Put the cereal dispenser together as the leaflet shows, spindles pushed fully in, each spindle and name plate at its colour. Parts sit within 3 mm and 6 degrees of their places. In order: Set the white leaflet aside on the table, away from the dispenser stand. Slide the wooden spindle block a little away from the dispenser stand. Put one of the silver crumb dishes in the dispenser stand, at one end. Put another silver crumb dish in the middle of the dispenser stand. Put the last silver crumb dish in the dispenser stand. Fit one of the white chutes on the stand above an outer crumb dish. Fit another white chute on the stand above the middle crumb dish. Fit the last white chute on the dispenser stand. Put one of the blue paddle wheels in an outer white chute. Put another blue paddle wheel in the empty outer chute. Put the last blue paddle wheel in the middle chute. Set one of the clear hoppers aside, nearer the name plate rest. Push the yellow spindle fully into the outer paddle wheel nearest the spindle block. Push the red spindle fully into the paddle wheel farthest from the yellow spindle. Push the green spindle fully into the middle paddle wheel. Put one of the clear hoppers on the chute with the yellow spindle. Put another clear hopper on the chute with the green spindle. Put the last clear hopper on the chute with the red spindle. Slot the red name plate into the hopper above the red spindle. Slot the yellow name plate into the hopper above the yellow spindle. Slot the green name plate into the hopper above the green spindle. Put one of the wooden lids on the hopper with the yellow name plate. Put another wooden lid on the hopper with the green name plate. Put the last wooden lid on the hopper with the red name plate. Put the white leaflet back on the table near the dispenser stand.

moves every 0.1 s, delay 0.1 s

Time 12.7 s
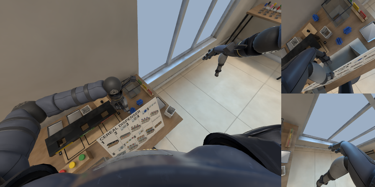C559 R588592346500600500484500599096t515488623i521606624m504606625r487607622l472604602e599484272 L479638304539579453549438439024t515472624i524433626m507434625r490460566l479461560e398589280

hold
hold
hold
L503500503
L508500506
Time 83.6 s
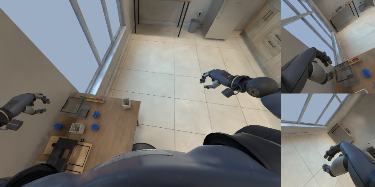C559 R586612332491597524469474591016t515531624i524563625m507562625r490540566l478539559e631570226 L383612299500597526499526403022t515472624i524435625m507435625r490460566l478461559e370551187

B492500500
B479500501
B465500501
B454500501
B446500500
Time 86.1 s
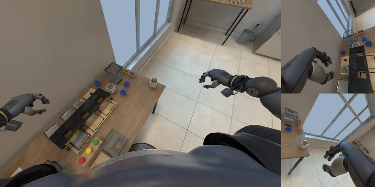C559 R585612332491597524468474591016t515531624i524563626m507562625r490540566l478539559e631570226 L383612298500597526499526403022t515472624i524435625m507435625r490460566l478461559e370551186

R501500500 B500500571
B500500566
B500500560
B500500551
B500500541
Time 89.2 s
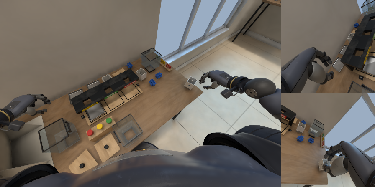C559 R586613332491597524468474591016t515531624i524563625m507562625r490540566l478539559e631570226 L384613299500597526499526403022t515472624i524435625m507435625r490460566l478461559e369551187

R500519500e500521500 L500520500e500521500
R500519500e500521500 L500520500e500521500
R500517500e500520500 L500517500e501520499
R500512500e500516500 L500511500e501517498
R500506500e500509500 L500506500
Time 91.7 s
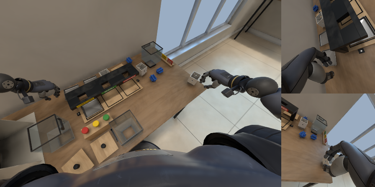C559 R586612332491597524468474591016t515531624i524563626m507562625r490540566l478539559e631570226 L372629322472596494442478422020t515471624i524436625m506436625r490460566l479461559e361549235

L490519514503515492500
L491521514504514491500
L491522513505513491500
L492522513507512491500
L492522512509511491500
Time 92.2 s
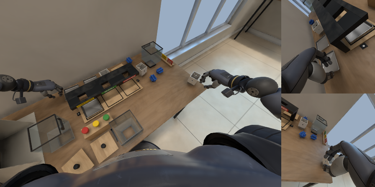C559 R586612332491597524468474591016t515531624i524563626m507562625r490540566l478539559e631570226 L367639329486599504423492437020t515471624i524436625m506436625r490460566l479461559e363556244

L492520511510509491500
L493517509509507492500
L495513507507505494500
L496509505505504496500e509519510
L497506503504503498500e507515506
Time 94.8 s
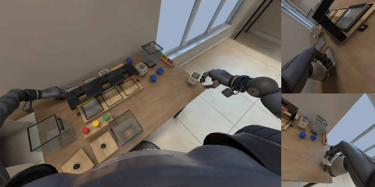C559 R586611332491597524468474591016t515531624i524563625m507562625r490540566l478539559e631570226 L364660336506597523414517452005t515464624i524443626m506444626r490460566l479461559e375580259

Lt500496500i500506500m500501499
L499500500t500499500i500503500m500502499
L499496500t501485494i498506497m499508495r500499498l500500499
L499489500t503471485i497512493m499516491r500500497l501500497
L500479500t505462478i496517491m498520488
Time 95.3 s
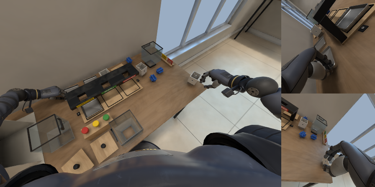C559 R586611332491597524468474591016t515531624i524563625m507562625r490540566l478539559e631570226 L364658336506597523414517452000t515460624i523447625m506446625r490460565l478461559e375579258

L500471500t506464479i496517491r500500497
L500463500t506466481i496519491r500500497l501500498
L500456500t505468481i499521489l501500498
L500454500i496521490r500500497l500500498
L500454500t503467481i494519490m498520487l500500498
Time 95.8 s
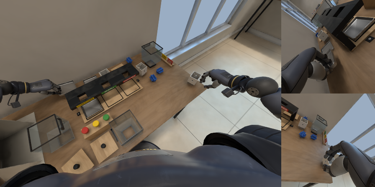C559 R586611332491597524468474591016t515531624i524563626m507562625r490540566l478539559e631570226 L363639336506597523414516452000t517458623i524446625m507447626r490460561l479461555e368570250

L501454500
L500454500r500499497l500499498
L500456500
L500459500
L500465500r500499499l500499499
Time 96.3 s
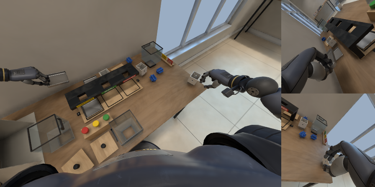C559 R586611332491597524468474591016t515531624i524563625m507562625r490540566l478539559e631570226 L363615336506597523414517452000t516458623i525446625m506447626r490459558l479460552e364560244

L500471500
L500480500
L500487500r499499499l500499499
L500493500
hold
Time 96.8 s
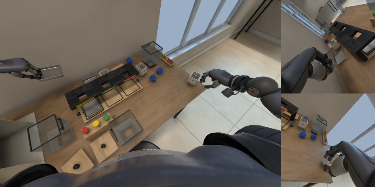C559 R586611332491597524468474591016t515531624i524563626m507562625r490540566l478539559e631570226 L363602336506597523414517452000t516458623i525446625m506447626r490458556l478458551e363556243

hold
hold
R500502499 L501502500t502468482r500499499
R500507499e500507500 L501508500e499504499
R500515500e501515500 L500515500e499512499
R500521501e500522501 L500521500e500521499
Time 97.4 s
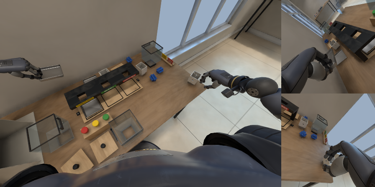C559 R586611332491597524468474591016t515531624i524563625m507562625r490540566l478539559e631570226 L364602336506597523414517452000t516458623i525447625m506447626r490457556l478458551e362555243

R500526501e499522500 L500526500e500523499
R500524500e500520500 L500524499e500521499
R500520499e500520500 L500520500e500520499
R500521499e500521500 L500520500501500500500e500522500
R500521500e500521500 L500520500e500521500
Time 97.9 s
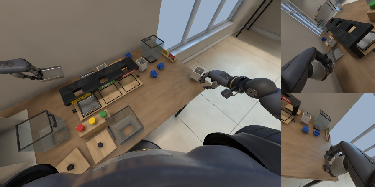C559 R586613332492597524468474591016t515531624i524563626m507562625r490540566l478539559e631569226 L364604336506597523414517452000t516458623i525447625m506447626r490457556l478458551e363554243

R500520500e500521500 L500520500e500520500
R500519500e500521500 L500518500e500520500
R500514500e500519500 L500513500e500518500
Re500511500 L500506499e499510499
hold
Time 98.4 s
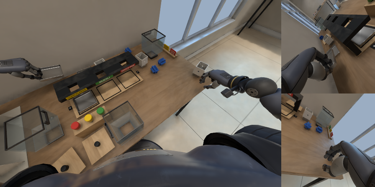C559 R586612332491597524468474591016t515531624i524563626m507562625r490540566l478539559e631569226 L364603336506597523414517452000t516458623i525447625m506447626r490457556l478458551e363555242

hold
hold
L500500500i494520490m498521486
hold
L503498500500499500500
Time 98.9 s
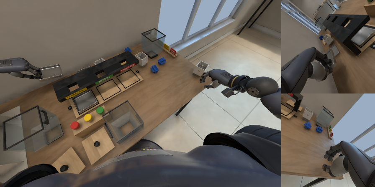C559 R586611332491597524468474591016t515531624i524563625m507562625r490540566l478539559e631570226 L363603336506597523414517452000t516458623i523446625m506447626r490457556l478458551e362555242

L508496499500497500500
L514493497500494500500
L520490496500491499500
L527486495501488499500
L533483493501485500500
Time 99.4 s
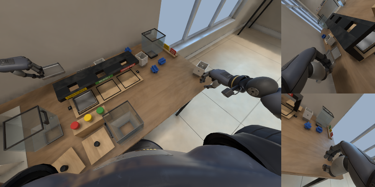C559 R586611332492597524468474591016t515531624i524563625m507562625r490540566l478539559e631570226 L371599335504597523420517442000t516458623i522446625m506447625r490457556l478458551e361554237

L538482492501484500500
L540484493501483499500
L541488493500482499500t502469483
L541492492500482499500
L541495492501483499500
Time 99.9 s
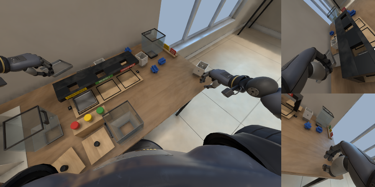C559 R586611332492597524468474591016t515531624i524563625m507562625r490540566l478539559e631570226 L394591331495597524445518418000t515458623i522446625m506447625r490457556l478458551e360549224

L541497493501483499500
L541498494501482499500
L540500494501482499500
L540500494501482499500
L540500494501481500500e506507543
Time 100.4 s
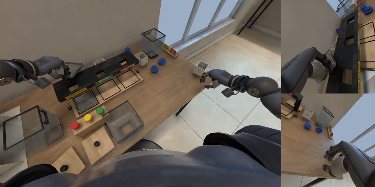C559 R586611332492597524468474591016t515531624i524563625m507562625r490540566l478539559e631570226 L414590327489597523471519406000t515458623i522446625m506447625r490457556l478458551e360551229

L540500494501481500500
L540499494501482500500
L540500493500482500500
L540501493500482500500
L540501494500482500500t501470483
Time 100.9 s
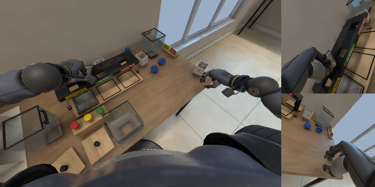C559 R586611332492597524468474591016t515531624i524563626m507562625r490540566l478539559e631570226 L438590323482596519508521403000t515458623i522446625m506447625r490457556l478458551e372557265

L541501494500482500500e550499566
L539500493500483501500e552466560
Re500500500 L535500494500485501500e552437549
L534500494500484501500e558432539
L536500494500482500500e567442531
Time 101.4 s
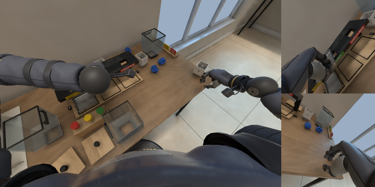C559 R586611332492597524468474591016t515531624i524563626m507562625r490540566l478539559e631570226 L456591320476596514534522409000t515458623i521446625m506447625r490457556l478458551e393545291

L538503494500482500500e570460524
L538511494500483500500e568480518
L530524495500487500500e555498513
L518539497500493500500e534520511
L506547501500496500500e518531509
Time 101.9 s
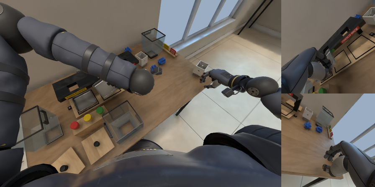C559 R586611332491597524469474591016t515531624i524563625m507562625r490540566l478539559e631570226 L474598317472596507559523423000t515458623i521446625m506447625r490457556l478458551e428527304

L497548507
L490541516500499499500
L483530525
L479521528
L481516525t500470484i498520490m498521486
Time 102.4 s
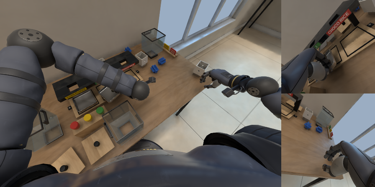C559 R586611332491597524468474591016t515531624i524563625m507562625r490540566l478539559e631570226 L469621327472596506562523425000t515458623i521446625m506447625r490457556l478458551e428542306

L486512519e493500499
L490507513e496499499
L494504508
hold
hold
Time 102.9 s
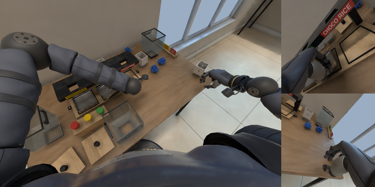C559 R586611332491597524469474591016t515531624i524563626m507562625r490540566l478539559e631570226 L464626333472596506562523425000t514458623i521446625m506448625r490457556l478458551e425543305

hold
hold
Li498520490l502503503
L500500500500500501500
hold
Ll501502502
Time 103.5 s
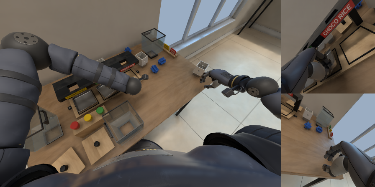C559 R586611332491597524468474591016t515531624i524563626m507562625r490540566l478539559e631570226 L464626333472596506562523425000t514459623i523447625m506447625r490457556l479461553e425542305

Ll501501501
hold
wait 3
L501502500498502502500
L501506500496503504500
L500508500497502503500
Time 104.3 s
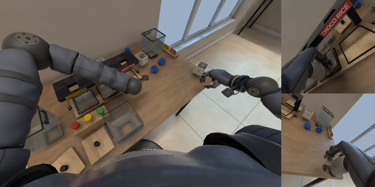C559 R586611332491597524468474591016t515531624i524563626m507562625r490540566l478539559e631570226 L464626333470595505560523423000t514459623i524447625m506447625r490457556l479462554e426543306

L499508501499501501500
L497505501
L495502502
L494501502
L494501502
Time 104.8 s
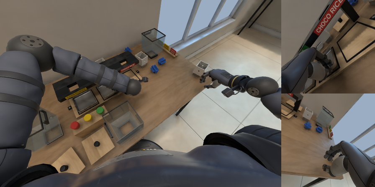C559 R586611332491597524468474591016t515531624i524563626m507562625r490540566l478539559e631570226 L463629334468595503558522422000t514459623i524447625m506447625r490457556l479462554e426544306

L495501500
L495501500
L497502500
L499503500
L500503500
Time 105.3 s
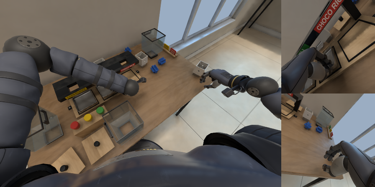C559 R586611332491597524468474591016t515531624i524563625m507562625r490540566l478539559e631570226 L461630334468595503558522422000t514460623i523449624m506448625r490457556l479462554e425545306

L501502500
L501501500
hold
hold
L500501500t500483493i498509496m499511494l500500501
Lt500501500i500501500m500501500l500500501
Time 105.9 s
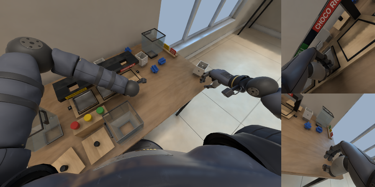C559 R586611332491597524468474591016t515531624i524563625m507562625r490540566l478539559e631570226 L461631333468595504558522422000t514460623i523449624m505448625r490457556l479462554e425546306

L500500500t500501500i500498500m500499500l501500500
Lt500502500i500497500m501497500l501500500
Lt500502499i500496499m500496499
Lt500506500i500493500m500491499r500501502l500500501
Lt501506500i500493501m500493500r500502506l500500503
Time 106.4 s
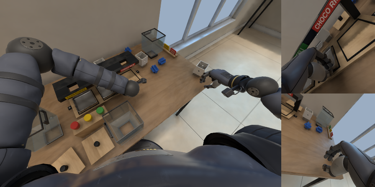C559 R586611332491597524468474591016t515531624i524563625m507562625r490540566l478539559e631570226 L461631333468595504558522422004t514464623i524445624m506444625r490457556l479462554e425546306

Lt501504501i500494501m501495500r500501504
Lr500503504
Lr500501505l500500501
L500498499l500500501
L501494498
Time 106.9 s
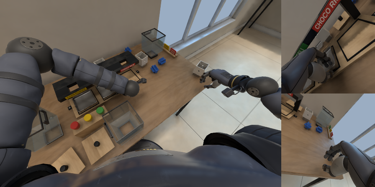C559 R586611332491597524468474591016t515531624i524563625m507562625r490540566l478539559e631570226 L461631333468595503558522422016t515469624i524438625m506438625r490460563l479462557e425546306

L502488497r500500502l501499501
L503483496e499487499
Re500499500 L503482495499500500500r500500501l500499501e500485499
L503481495
R500500500 L502486497
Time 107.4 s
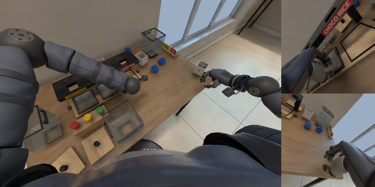C559 R586611332491597524468474591016t515531624i524563626m507562625r490540566l478539559e631571226 L462623331468595503558522422016t515469624i524438625m506438625r490460566l479461559e425541305

L501495498
L500498500
hold
hold
L499506501500500498500t500502500i500498500m500498500
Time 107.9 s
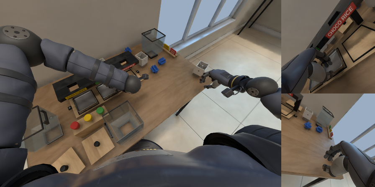C559 R586612332491597524468474591016t515531624i524563626m507562625r490540566l478539559e631570226 L463621331468595503558522421016t515469624i524438625m506438625r490460566l478461559e424539305

L498511503500499496500
L497515504501499495500
L497516504501500495500
L498516502500500497500
L499513501
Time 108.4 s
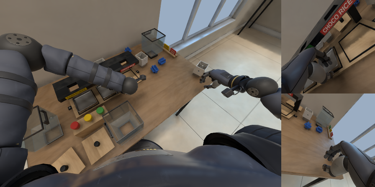C559 R586612332491597524468474591016t515531624i524563626m507562625r490540566l478539559e631570226 L462629333475597503560518422019t515471624i524436625m506436625r490460566l478461559e421544305

L500510500
L500506500
hold
hold
L500500500
Le501498500
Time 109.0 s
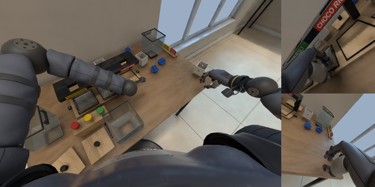C559 R586612332491597524468474591016t515531624i524563626m507562625r490540566l478539559e631570226 L462632333476597503560518422019t515471624i524436625m506436625r490460566l478461559e422546305

Re500500500
hold
hold
hold
hold
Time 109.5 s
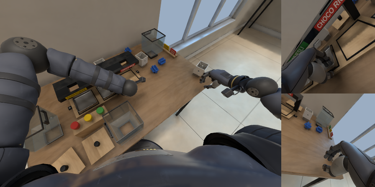C559 R586612332491597524468474591016t515531624i524563626m507562625r490540566l478539559e631570226 L462632333476597503560518422019t515471624i524436625m506436625r490460566l478461559e422545305

Lt500494500i500504500m500505500
hold
hold
Lt500495500i500504500m500505500
Lt500496500i500504500m500505500
Lt500496500i500504500m500505500
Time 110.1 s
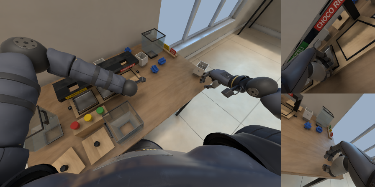C559 R586612332491597524468474591016t515531624i524563626m507562625r490540566l478539559e631570226 L462632333476597503560518422009t515464624i524440625m507441625r490460566l478461559e422545305

Lt500495500i500504500m500505500
Lt500495500i500504500m500500499
L500499499i500505500m500500499
L500497499t501492498i499503499m499505498
L501494500501499500500t502478490i497510495m499514494r500499498l501499498
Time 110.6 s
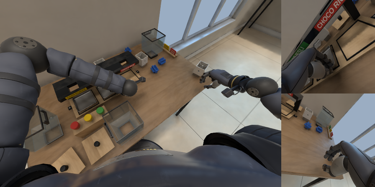C559 R586612332491597524468474591016t515531624i524563626m507562625r490540566l478539559e631570226 L462631333476597503560518422001t515460625i524445626m507443626r490460566l478461559e422545305

L503490500502499501500t505465480i496517491m498519490r500500497
L505489501502499502500t506461476i496519490m498520488l501499497
L505489501503498503500t505462477i495518491m497520488r500500497
L504491501t505463478m497521488r500500497l500500498
L502495500501499501500l500500498
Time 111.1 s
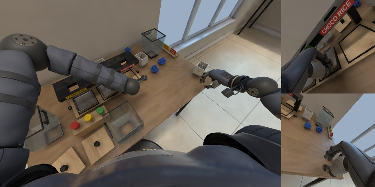C559 R586612332491597524468474591016t515531624i524563625m507562625r490540566l478539559e631570226 L463627333473596506561522424000t514457624i523446625m507445625r490460563l479460556e424543305

L500499500i496519491r500500497l500500498
hold
Lr500499497l500499498
hold
Ll502502501
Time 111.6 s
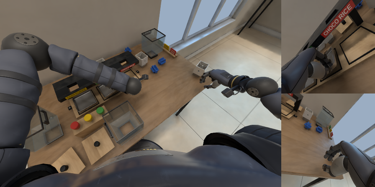C559 R586612332491597524468474591016t515531624i524563625m507562625r490540566l478539559e631570226 L464626333472596506562523425000t514457624i524446625m506445626r490459558l479460553e425543305

Lr500500499
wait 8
L500503501496500502500
L500507503492500503500
L500509502494500502500
L500508501
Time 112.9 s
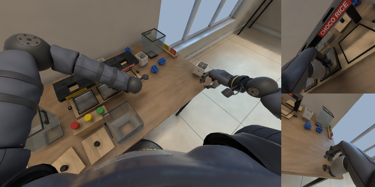C559 R586612332491597524468474591016t515531624i524563625m507562625r490540566l478539559e631570226 L464627334470595501561520424000t514457624i524446625m506445626r490459558l480462554e426544306

L497505501
L495503502
L494502502
L494501501
L493501502
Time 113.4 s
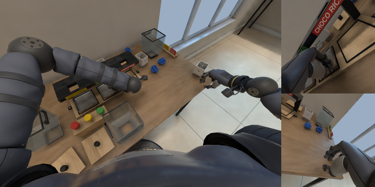C559 R586612332491597524468474591016t515531624i524563625m507562625r490540566l478539559e631570226 L462630334469595499561519423000t514458624i524447625m506446625r490459558l480462554e426546306

L494501502
L495502501
L497503501
L498503500
L501503498
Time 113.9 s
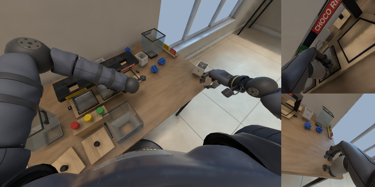C559 R586612332491597524468474591016t515531624i524563626m507562625r490540566l478539559e631570226 L461631334469595499561519423000t514458624i523447625m506447625r490459558l480462554e424546305

hold
hold
hold
Lt504470485i497514494m499515492l500501500
Lt501489496i499505498m500505497l499500500
